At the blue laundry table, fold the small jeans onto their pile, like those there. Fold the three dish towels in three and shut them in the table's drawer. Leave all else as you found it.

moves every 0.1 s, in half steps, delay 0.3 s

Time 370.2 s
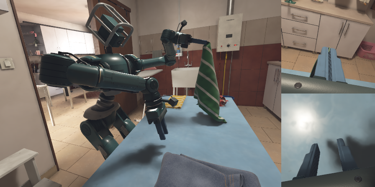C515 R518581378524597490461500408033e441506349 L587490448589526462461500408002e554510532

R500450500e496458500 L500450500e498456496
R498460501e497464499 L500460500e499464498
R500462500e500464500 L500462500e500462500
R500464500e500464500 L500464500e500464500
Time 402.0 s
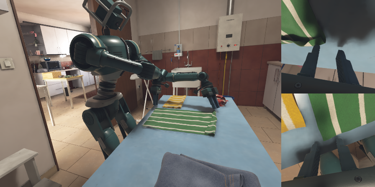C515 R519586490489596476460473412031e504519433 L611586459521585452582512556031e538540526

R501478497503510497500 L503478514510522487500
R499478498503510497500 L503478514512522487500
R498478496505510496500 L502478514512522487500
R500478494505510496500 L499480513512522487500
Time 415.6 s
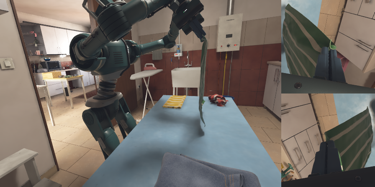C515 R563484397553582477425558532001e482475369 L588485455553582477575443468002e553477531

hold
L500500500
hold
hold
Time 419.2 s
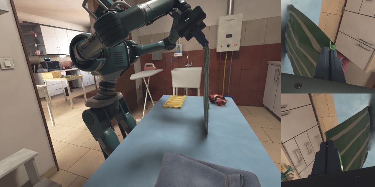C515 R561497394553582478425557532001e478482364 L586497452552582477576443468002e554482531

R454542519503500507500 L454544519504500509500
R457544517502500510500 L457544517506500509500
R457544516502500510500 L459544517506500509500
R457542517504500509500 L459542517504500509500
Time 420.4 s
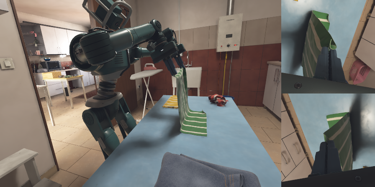C515 R533525406537591484416541536001e469494357 L557525464537592484584460464002e553497541

R459544517504500509500 L460544518504500509500
R459546517505500511500 L459546517505500511500e492552501
R461546516505500511500 L461546516505500511500e485572491
R463546515505500511500 L460548514505500511500e482578492
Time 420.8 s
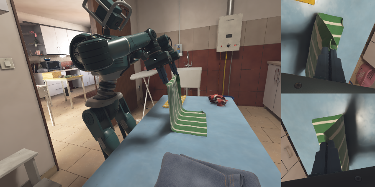C515 R524535410531594487414534537001e466498356 L548535468531594486586466463002e553502544

R461546516505500513500 L460548514505500511500e479572496
R461546516505500513500 L461546516505500513500e476564499
R461546516505500511500 L463546515505500513500e475556502
R463548515505500511500 L465548514506500510500e476550505
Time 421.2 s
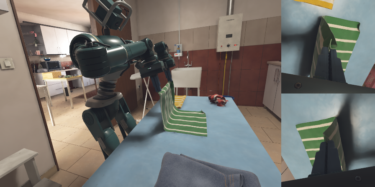C515 R516545414523597490411525538001e464503356 L540545471523597490589475462002e549518543

R467544514505500511500 L467544514504500509500e477542507
R472536511504500509500 L470536512504500509500e480534508
R480526508503500507500 L478528509503500507500e485522506
R484520504 L485520506e491514504
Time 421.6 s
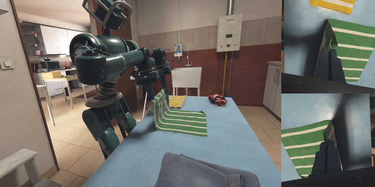C515 R508555417515599494409516539001e462508356 L532555475515599494591484461002e544529544

R492510501501500502500 L493510503501500502500
hold
hold
hold
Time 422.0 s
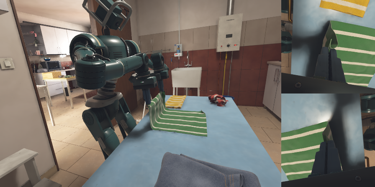C515 R504560418511599495409512539001e461511356 L529560476511599495591488461002e541533545

hold
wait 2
R501504502502500504500 L500504500502500504500
R503508501503500507500 L503508501503500507500
R503512503505500511500 L504512500505500511500
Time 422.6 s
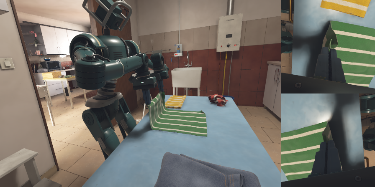C515 R504560418511599495409512539001e461511356 L529560476511599495591488461002e541533545

R505514502506500515500 L507516501506500515500e504490505
R509520501507500517500 L509520501508500519500e511480506
R511524500508500519500 L511522500508500519500e513476505
R513524499508500519500 L514524498508500519500e512478502
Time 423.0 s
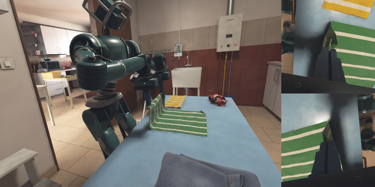C515 R505562419503600499408504539001e462512357 L530562476503600499592497460002e541533545

R518524497507500517500 L521526498507498517500e506488498
R522528495506500515500 L524528496506498515500e501500493
R526528494506500515500 L527528493505500513500
R527528493506500515500 L529526491505502513500
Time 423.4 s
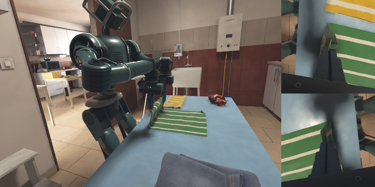C515 R508567419490599504409489539001e465514359 L533567476489599505591512461002e544528546

R529528491505500513500 L530526490505500513500
R529528491505500513500 L530528490506500515500
R529528492505500513500 L531528492505500513500
R529530492505500511500 L529528492505500511500
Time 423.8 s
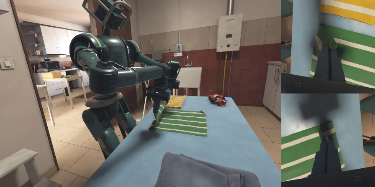C515 R514574417479597509411477539001e470517362 L539574474479597509589523462002e544530542

R527530491504500509500 L529528492504500509500
R527528491503500507500 L529528491503500507500
R529528491503500507500 L529528491502500506500
R529528491503500507500 L527528491505500507500
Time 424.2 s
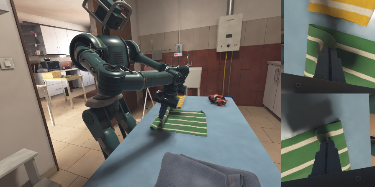C515 R520580415470595513413468537001e475519367 L545580472470594513587533463002e544530537

R527528491503500507500 L527528491505500507500
R523526493502500506500 L525526492502500506500
R521524494502500506500 L521522494502500506500
R517518495 L516516496502500504500
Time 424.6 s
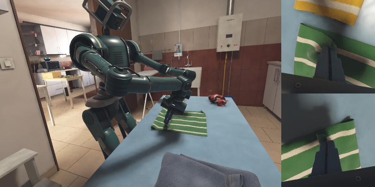C515 R526586413464592515415461536001e480522372 L551586470464592516585539464002e544531530

R511512495501500502500 L512510497501500502500
R504506498501500502500 L506506498
L502502499
hold
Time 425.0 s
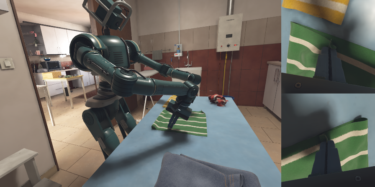C515 R530590411462591516417458536001e483523376 L555590469461591517583542464002e544531525

hold
hold
R505498496499500498529 L504500498499500498529
R510498494498500494500 L506500498498500496500
R515500494496500491500 L507500497497500493500
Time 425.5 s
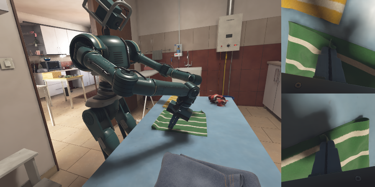C515 R530591412461591516417458536001e483523376 L555590469461591517583542464002e544531525

R515500494495500489500 L509500496496500491500
R511502495495500487500 L511502495495500487500
R511502495494500485500 L510502494494500485500
R511502495494500485500 L511502495493500483500
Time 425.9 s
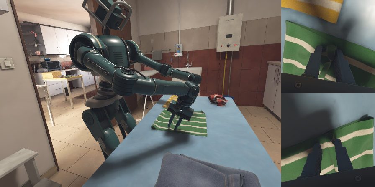C515 R533590410467593514414464537030e483522376 L557590468466593515585537464031e544531526

R511502495494500485500 L511504495493500483500
R509504496493500483500 L511504495494500485500
R511504495493500483500 L511504495494500485500e502496516
R511504495494500485500 L511504495494500485500
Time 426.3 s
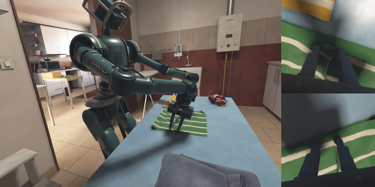C515 R535591409477597510411475538030e481522373 L559591467477597510589525462031e544531530

R511502495494500485500 L513504495494500485500
R513502495494500485500 L513502495492500486500
R517502493496500484500 L515500494492500486500
R522500491495500487500 L522500491495500487500
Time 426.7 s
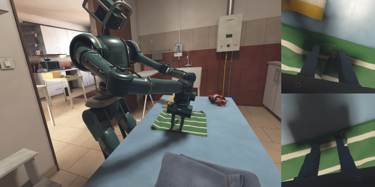C515 R537591408489599504409488539030e479521371 L562592466488599505591513461031e544531532

R528498489496500491500 L527498487496500491500
R528494489498500494500 L528494489498500494500
R526490489498500496500 L526490489498500496500
R524484490 L524484490
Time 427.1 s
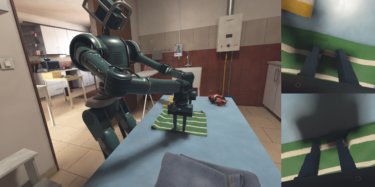C515 R542592406498600501408498539030e479521371 L567592464498600501592503461031e544531533

R522480491 L522478491499500498500
R519476492 L519476492
R519472492 L519472492
R519472492 L519472492
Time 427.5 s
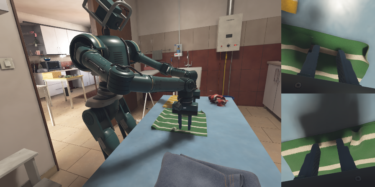C515 R547588404500600500408500539030e481519372 L572588462500600500592500461031e545529530

R519478492 L519478492
R520484492 L520484492
R522490491 L520490490
R522496491 L522496491
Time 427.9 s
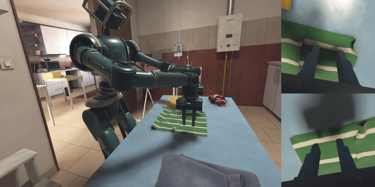C515 R551583402500600500408500539030e483517373 L576583460500600500592500461031e547526528

R524500490 L525498492501500502500
R526500489501500502500 L526498489
R526500489 L526500489501500502500
R526500489501500502500 L528500489
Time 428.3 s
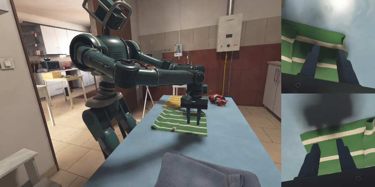C515 R556581400500600500408499539030e486516375 L581582458499600500592501461031e547524523

R528500489 L528498489501500502500
R526500489 L526498489
R522500491501500502500 L522500491
R517500493 L517500493
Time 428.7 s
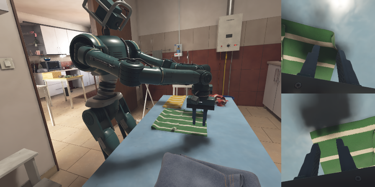C515 R562581398498600501408498539030e491515380 L587582455497600501592503461031e547522516

R511500495 L511500495
R507500497
L502498499
R500500500 L502500499
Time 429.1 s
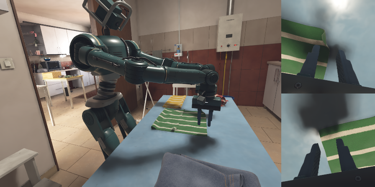C515 R566581396497600502408496539030e494514385 L590582454497600501592504461031e547520511

hold
L500500500
R500502500
R500508500 L498508501
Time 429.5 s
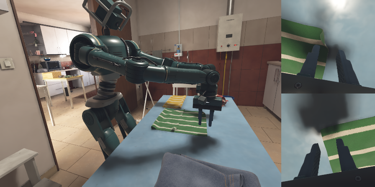C515 R566581396497600501408497539030e494514385 L591582453497600501592503461031e547520511

R500516500 L498516501
R502526499 L496526502503500501500e496500495
R503534501 L494534502
R502538499 L494536502500500500500
R504538498 L494538502
